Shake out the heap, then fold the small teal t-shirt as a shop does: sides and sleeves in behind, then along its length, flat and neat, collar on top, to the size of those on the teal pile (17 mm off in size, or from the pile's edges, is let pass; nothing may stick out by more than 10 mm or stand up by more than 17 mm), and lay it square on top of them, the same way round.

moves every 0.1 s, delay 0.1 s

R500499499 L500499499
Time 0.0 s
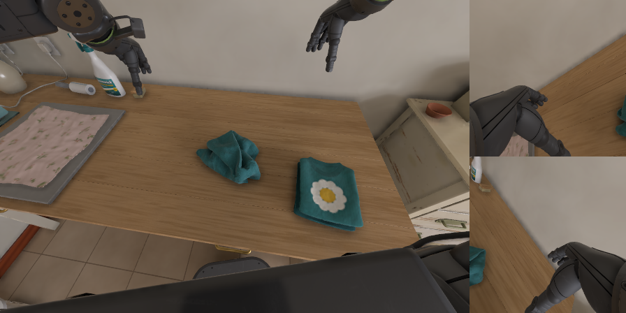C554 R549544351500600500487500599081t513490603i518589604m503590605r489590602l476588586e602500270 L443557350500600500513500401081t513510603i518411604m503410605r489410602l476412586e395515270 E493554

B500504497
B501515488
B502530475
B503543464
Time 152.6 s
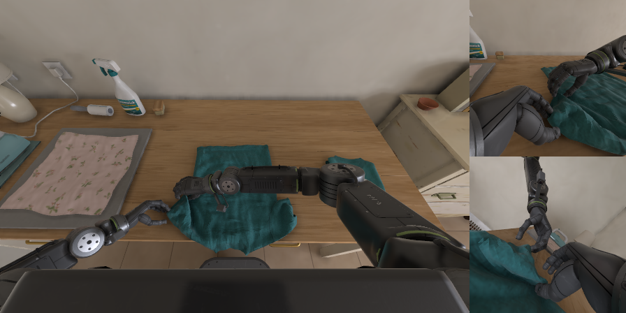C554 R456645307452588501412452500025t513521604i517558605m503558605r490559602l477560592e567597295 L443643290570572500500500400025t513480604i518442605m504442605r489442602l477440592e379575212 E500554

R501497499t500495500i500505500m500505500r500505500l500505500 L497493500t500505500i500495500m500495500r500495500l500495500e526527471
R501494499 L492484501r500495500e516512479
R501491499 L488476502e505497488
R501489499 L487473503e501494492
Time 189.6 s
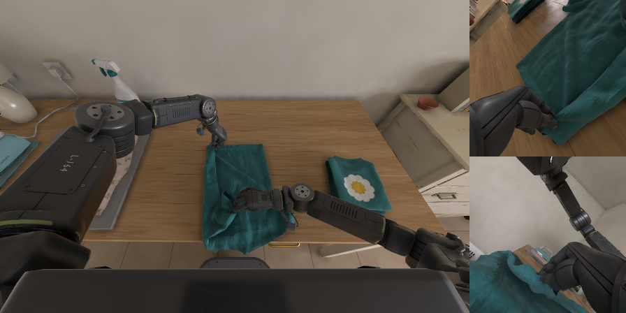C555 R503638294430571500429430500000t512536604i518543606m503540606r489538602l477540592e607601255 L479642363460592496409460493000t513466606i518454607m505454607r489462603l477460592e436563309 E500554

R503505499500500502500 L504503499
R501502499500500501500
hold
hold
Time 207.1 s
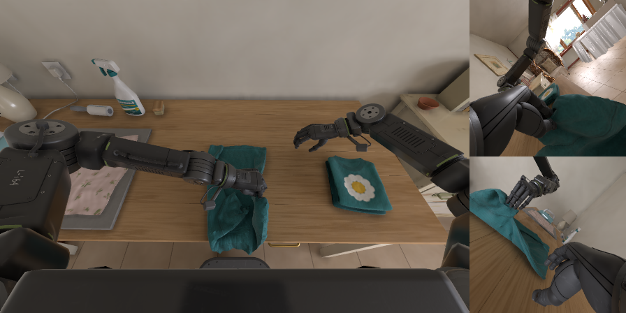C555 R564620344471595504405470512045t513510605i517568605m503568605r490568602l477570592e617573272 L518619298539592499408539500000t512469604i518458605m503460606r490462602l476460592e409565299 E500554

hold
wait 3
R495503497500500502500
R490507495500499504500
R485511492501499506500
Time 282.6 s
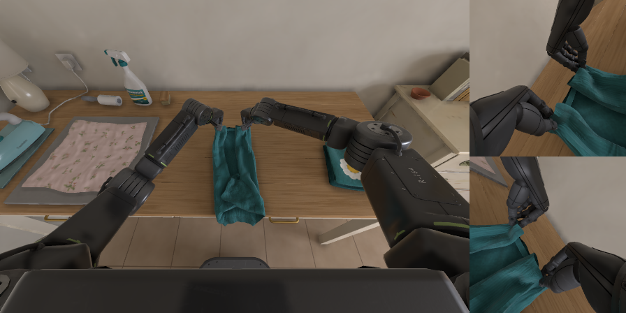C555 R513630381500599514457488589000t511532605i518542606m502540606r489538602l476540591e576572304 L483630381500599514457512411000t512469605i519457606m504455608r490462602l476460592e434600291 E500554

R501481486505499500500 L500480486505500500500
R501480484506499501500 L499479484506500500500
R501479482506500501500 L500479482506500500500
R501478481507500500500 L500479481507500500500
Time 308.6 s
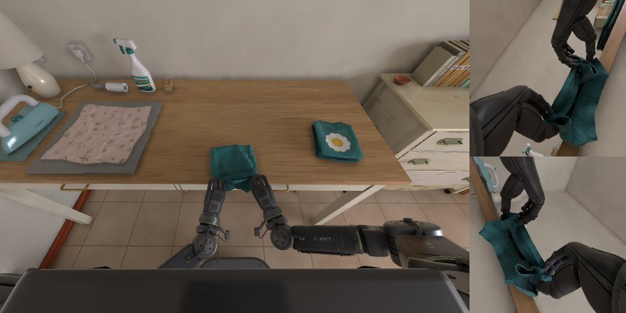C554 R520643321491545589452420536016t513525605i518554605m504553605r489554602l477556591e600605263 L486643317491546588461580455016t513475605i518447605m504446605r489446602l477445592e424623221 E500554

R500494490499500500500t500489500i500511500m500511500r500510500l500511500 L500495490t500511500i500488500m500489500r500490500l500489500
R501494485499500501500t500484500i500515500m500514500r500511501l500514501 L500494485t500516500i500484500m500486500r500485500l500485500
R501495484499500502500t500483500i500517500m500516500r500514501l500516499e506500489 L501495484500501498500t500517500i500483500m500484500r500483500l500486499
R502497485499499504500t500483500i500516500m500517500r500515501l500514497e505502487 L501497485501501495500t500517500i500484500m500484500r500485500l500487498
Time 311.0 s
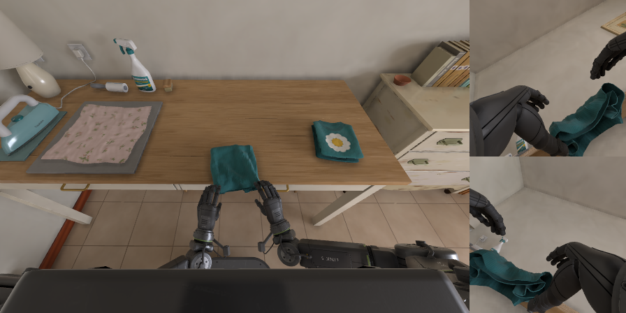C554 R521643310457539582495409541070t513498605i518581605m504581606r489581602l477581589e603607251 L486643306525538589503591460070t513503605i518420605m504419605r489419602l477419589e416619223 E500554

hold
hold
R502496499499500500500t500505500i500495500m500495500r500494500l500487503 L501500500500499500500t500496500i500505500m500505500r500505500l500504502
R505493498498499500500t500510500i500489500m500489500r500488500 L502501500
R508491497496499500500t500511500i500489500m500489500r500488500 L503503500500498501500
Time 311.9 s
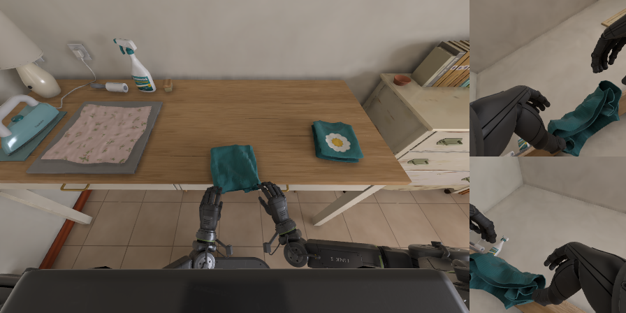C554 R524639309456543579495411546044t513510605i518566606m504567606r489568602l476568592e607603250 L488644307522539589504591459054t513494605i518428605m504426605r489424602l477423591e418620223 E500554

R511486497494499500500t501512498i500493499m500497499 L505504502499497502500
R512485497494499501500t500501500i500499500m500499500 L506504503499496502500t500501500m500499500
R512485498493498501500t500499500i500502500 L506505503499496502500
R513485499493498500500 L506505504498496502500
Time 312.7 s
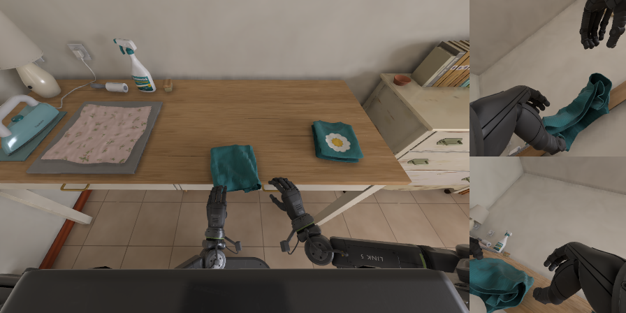C554 R532630308454555569492419559040t513513605i518566605m504566606r489567602l476568592e618590248 L492647309512543590503590456060t512497605i518425605m504424605r489424602l477423591e426623222 E500554

R511486502497495494500 L508503507499495502500
R511486503497495493500 L508502508498496502500
R511486503497495493500 L509502509499497502500
R511486504496495493500 L509502511499498501500
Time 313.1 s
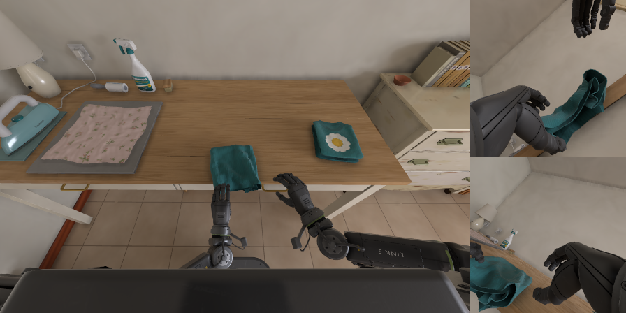C554 R536627308454560565484422561040t513513605i518566605m504566606r489567602l476568592e622582247 L494649311507544590504590456060t512497605i518425605m504424605r489424602l477423591e432625223 E500554

R511486504496495493500 L509502513
R511487506496495493500 L510501515
R510487506496495494500 L509501516
R509488507496495494500 L507500514
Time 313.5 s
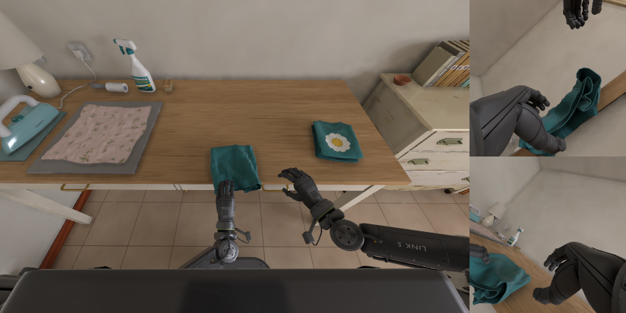C554 R540622310456568559474427563040t513513605i518566605m504566606r489567602l476568592e626573246 L497649316505545589504589455060t512497605i518425605m504424605r489424602l477423591e437626226 E500554

R509488507496495493500 L504499512
R508489508497495493500 L502496508
R508490509497496493500 L500492505
R507490509497496494500 L500487502e501501495
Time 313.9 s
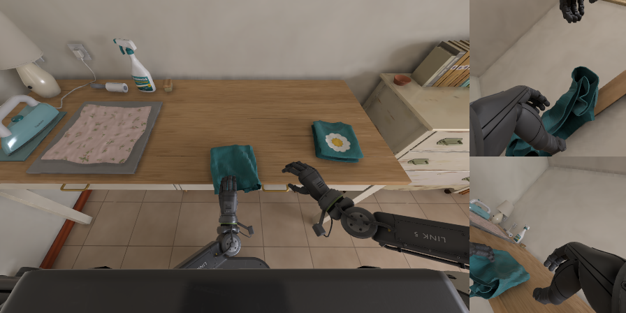C554 R543619312458573553464433565040t513513604i518566605m504566606r489567602l476568592e628566244 L499649320505545589504589455060t512497605i518425605m504424605r489424602l477423591e439627229 E500554

R506491509497496494500 L499484501
R506492509497496494500 L499482501
R505492509497496494500 L499483502
R505493510497496495500 L499486503
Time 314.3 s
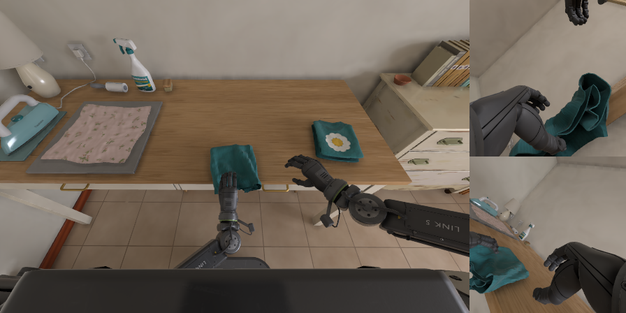C554 R546616316461578549457438565040t513513605i518566605m504566606r489567602l476568592e628561244 L499644321505545589504589455060t512497605i518425605m504424605r489424602l477423591e439627227 E500554

R504494510497496495500 L499488504
R504495509497497495500 L499489505
R503495509498497496500 L499490505
R502496508498497496500 L499491505
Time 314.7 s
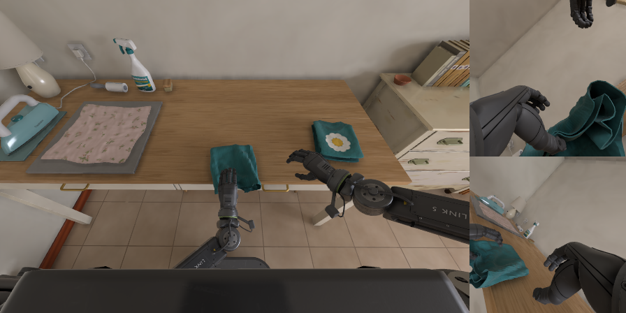C554 R548614319464582544451443566040t513513605i518566605m504566606r489567602l476568592e629560244 L499640323505545589504589455060t512497605i518425605m504424605r489424602l477423591e439627227 E500554

R501496508498497496500 L499492505
R501496507498498497500 L499493505
R500497506499498497500 L499494504
R500498504
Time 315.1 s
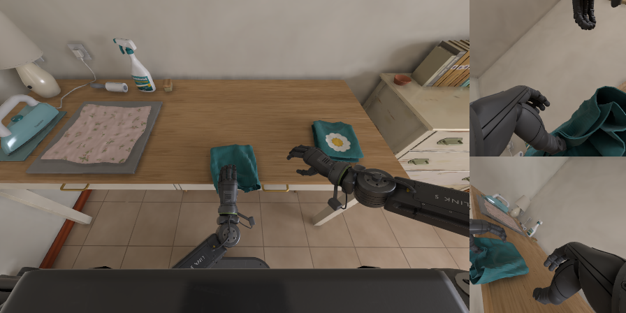C554 R549613322465585541446447565040t513513604i518566605m504566606r489567602l476568592e629559245 L499637325505545589504589455060t512497605i518425605m504424605r489424602l477423591e440627228 E500554

L499497501
hold
hold
hold
hold
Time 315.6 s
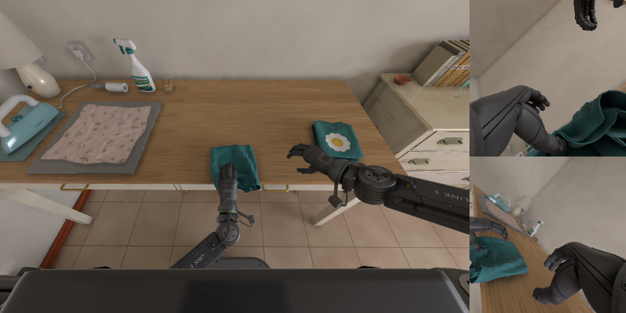C554 R549613323466585540445447565040t513513605i518566605m504566606r489567602l476568592e629559245 L499636325505545589504589455060t512497605i518425605m504424605r489424602l477423591e440627228 E500554

hold
hold
R498499498 L499500499
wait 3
L499501499498500500500t500498500i500503500m500503500r500503500l500502501
L499502500496500500500t500496500i500506500m500505500r500505500l500504501
L499503500494500499500m500505500r500505500l500505501
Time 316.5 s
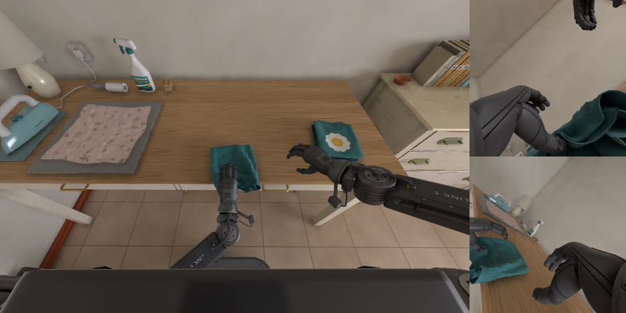C554 R549613322466585540445447565040t513513605i518566605m504566606r489567602l476568592e629559245 L499637325505545589504589455059t512497605i518425605m504425605r489425602l477423591e440627228 E500554

L499503500494500499500t500496500i500506500m500505500r500505500l500505500
L499503500494500499500t500496500i500505500m500505500r500505500l500504500
L499503500494500499500t500496500i500505500m500505500r500505500l500504500e502499499
L499503500494500499500t500496500i500505500m500505500r500505500l500504500e500500501
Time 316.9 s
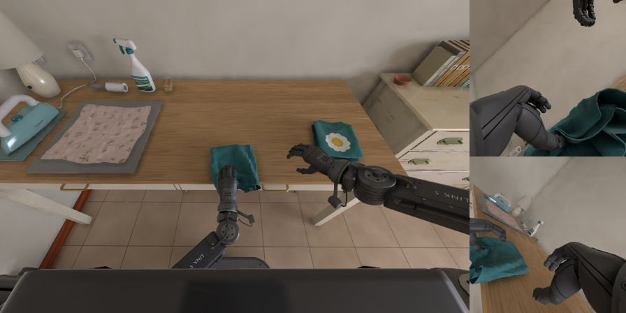C554 R549613322466585540445447565040t513513605i518566605m504566606r489567602l476568592e629559245 L499638326505550586504586449049t513493605i518432605m504431605r489431602l477429592e441627226 E500554

L499503500493500500500t500496500i500505500m500505500r500505500l500504500e498500503
L499503500493500500500t500496500i500505500m500505500r500505500l500504500
L500503500493500500500t500496500i500505500m500505500r500505500l500504500e497500504
L500502499494500499500t500495500i500505500m500505500r500505500l500504500
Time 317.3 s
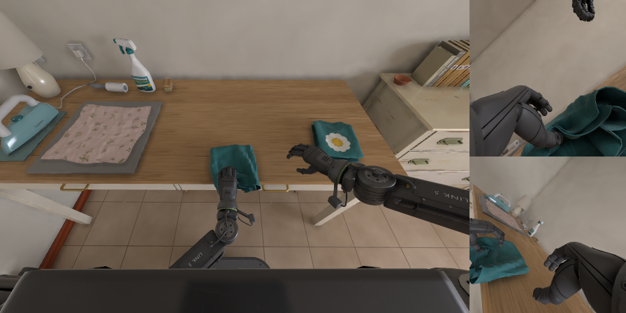C554 R549613322466585540445447565040t513513604i518566605m504566606r489567602l476568592e629559245 L499640326505558582505581442036t513487605i518439605m504438605r489438602l477435592e441627227 E500554

L500502499494500499500t500495500i500505500m500505500r500505500l500504500e496500506
L499502499494500499500t500495500i500505500m500505500r500505500l500505500
L499502500493500499500t500494500i500505500m500505500r500505500l500505500
L499503500493500500500t500494500i500505500m500505500r500505500l500505500e499500502
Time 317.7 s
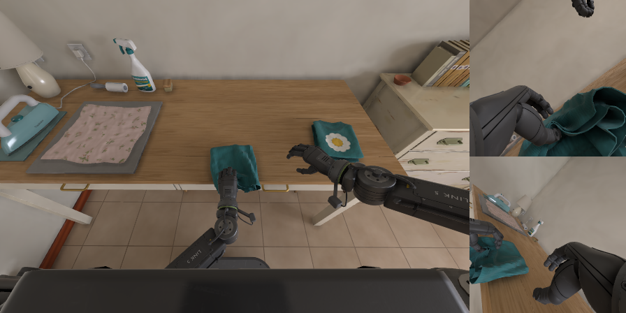C554 R549613322466585540445447565040t513513604i518566605m504566606r489567602l476568592e629559245 L499641326506563577505577436024t513482605i517445605m504444605r489444602l477441592e440627228 E500554

L499503499493500500500t500494500i500505500m500505500r500505500l500506500
L499503499494500500500t500494500i500505500m500505500r500505500l500506500e496500507
L499504498494500499500t500494500i500505500m500505500r500506500l501506500
L499506496495500499500t500494500i500505500m500505500r500506500l501506500e495500505
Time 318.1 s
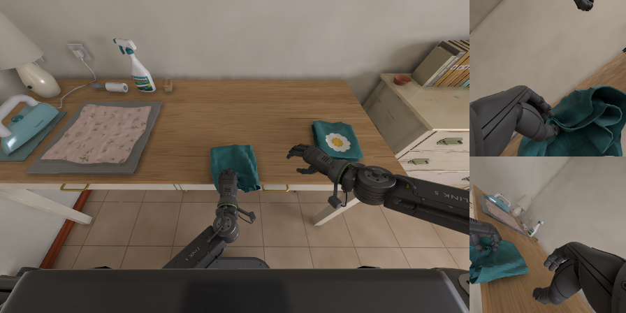C554 R549613322466585540445447565040t513513605i518566605m504566606r489567602l476568592e629559245 L499642326506569572506572431013t513476605i517451605m504450605r489450602l476447592e440627229 E500554

L500508493t500494500i500506500m500505500r500506500l500506500
L500506493t500494500i500506499m500505500r500506500l500506500
Lt500493499i500506498m500506499r500506500l500506500
L499501498t500491499m500506499l500505499
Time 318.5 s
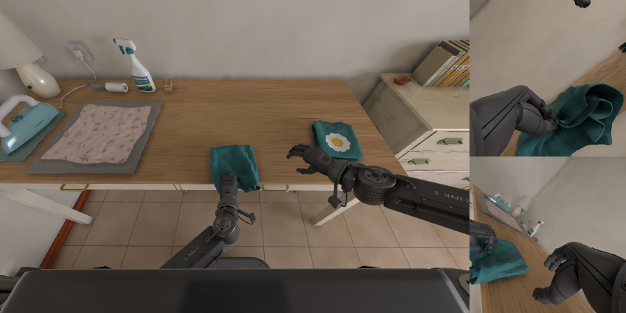C554 R549613322466585540445447565040t513513604i518566605m504566606r489567602l476568592e629559245 L499645324507572569506568427001t513470606i518457606m504456606r489458603l476455592e438627229 E500554

Lt500489496m500503498
Lt502475490i498513495m500507496
Lt505463480i497520491m501511494
Lt506460476i498523488m501511493
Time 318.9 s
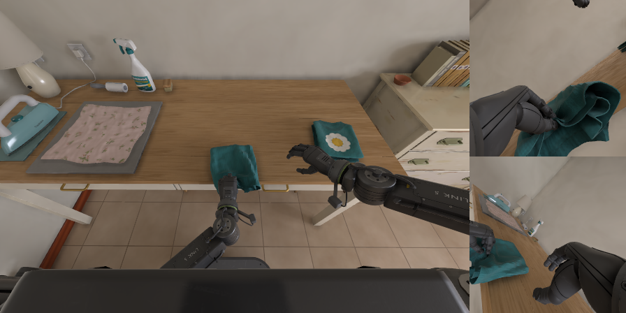C554 R549613322466585540445447565040t513513605i518566605m504566606r489567602l476568592e629559245 L499645324507572569506568427000t512468606i517456606m503458606r489462603l476460591e438627229 E500554

Lm502511494
hold
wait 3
L499496499
L499492499
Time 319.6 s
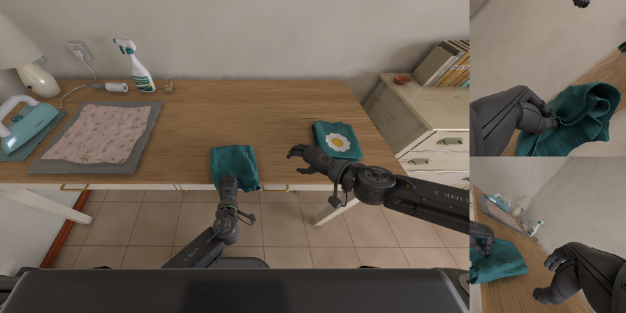C554 R549613322466585540445447565040t513513605i518566605m504566606r489567602l476568592e629559245 L499645324507572569506568427000t513467605i518456606m504459606r489462603l476460591e438627229 E500554

L499487499
L499485500
L499483500
L499482500
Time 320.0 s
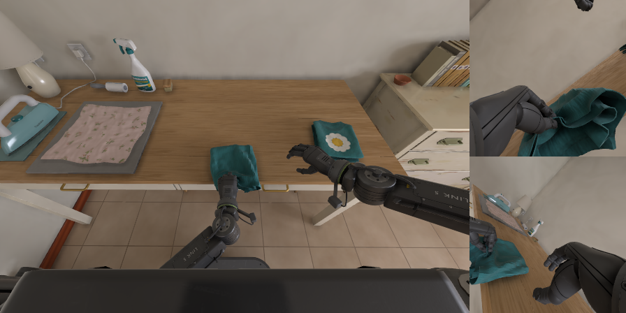C554 R549613322466585540445447565040t513513605i518566605m504566606r489567602l476568592e629559245 L499642324507572569506568427000t513467605i518456606m504459606r489462603l476460591e438627229 E500554

L499480500500500500500
L499479500
L499478501499500500500
L499477503498500500500
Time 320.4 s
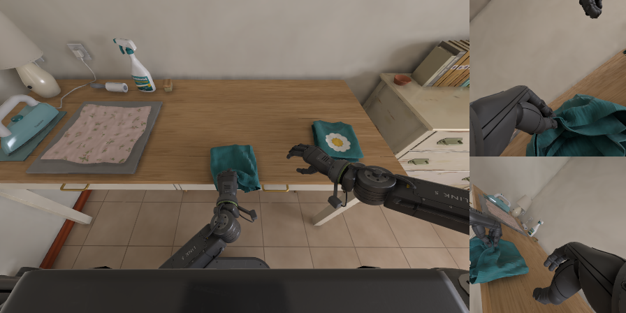C554 R549613322466585540445447565040t513513604i518566605m504566606r489567602l476568592e629559245 L499636324506573568506568427000t513467605i518456606m504459606r489462603l476460591e439627229 E500554

L499476505497500500500e503501512
L499475508497501500500e499500520
L498474510496501500500e496500528
L498474513496501500500e498499529
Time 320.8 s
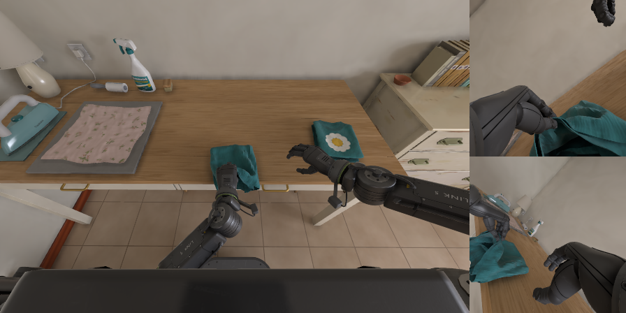C554 R549613322466585540445447565040t513513604i518566605m504566606r489567602l476568592e629559246 L499629325506574567506566425000t513467605i518456606m504459606r489462603l476460591e440627232 E500554

L498475514496500499500e503499528
L498475516496500499500
L498476516496500499500
L498478516496500500500
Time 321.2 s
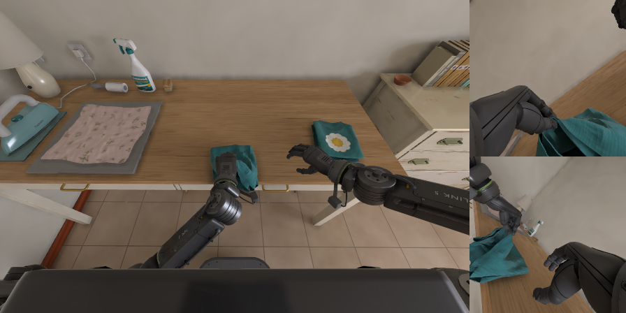C554 R549613322466585540445447565040t513513605i518566605m504566606r489567602l476568592e629559245 L499620330507578563506562422000t513467605i518456606m504459606r489462603l476460591e440627241 E500554

L498480516496500500500
L498481517495501500500
L498481518495501500500e515496521
L498482518495500499500
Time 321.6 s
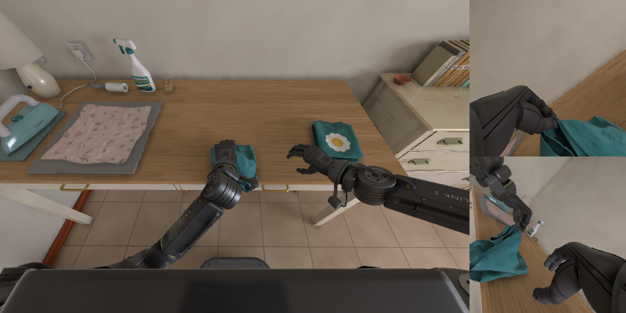C554 R549613322466585540445447565040t513513605i518566605m504566606r489567602l476568592e629559245 L498613336508581558506558419000t513467605i518456606m504459606r489462603l476460591e443626249 E500554

L498484518496500499500
L498486518496500499500
L498487518496500500500
L498488517496500500500
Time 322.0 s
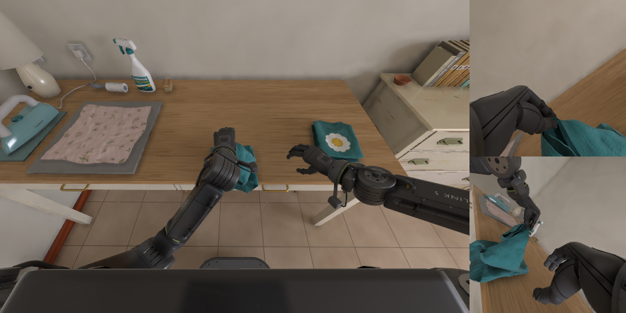C554 R549613322466585540445447565040t513513605i518566605m504566606r489567602l476568592e628559245 L498609341508584554506554416000t513467605i518456606m504459606r489462603l476460591e448624256 E500554

L498490515496500500500
L498491514
L498492513498500500500
L498494511498500500500
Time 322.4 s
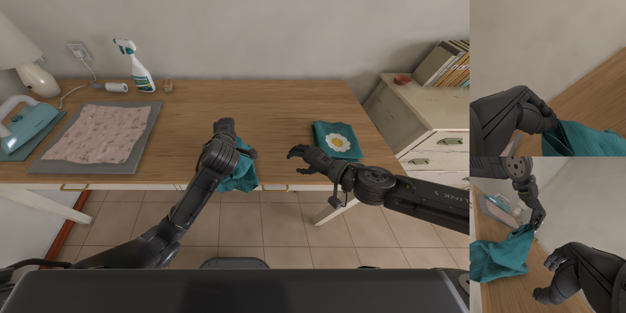C554 R549613322466585540445447565040t513513605i518566605m504566606r489567602l476568592e628559245 L498605348508586550506550413000t513467605i518456606m504459606r489462603l476460591e450622262 E500554

L498495507
hold
hold
hold
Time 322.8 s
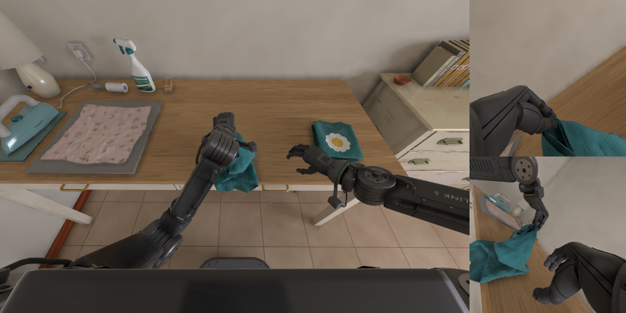C554 R549613322466585540445447565040t513513604i518566605m504566606r489567602l476568592e629559245 L498603351508587548506548412000t513467605i518456606m504459606r489462603l476460591e452621266 E500554

hold
hold
B501500500
B509501500
